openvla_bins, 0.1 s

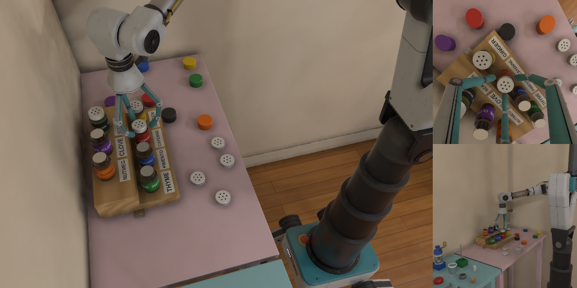R -208 -51 932, 2 63 78, 58 63 -52, 50, tips 0 -31 199, 27 16 199, -27 16 199. Base. Camera 796, 0 -62 -79

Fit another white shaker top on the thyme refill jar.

128 126 126 128 128 128 75 128 128 128 128 128 128 128 128 128 128 128 128
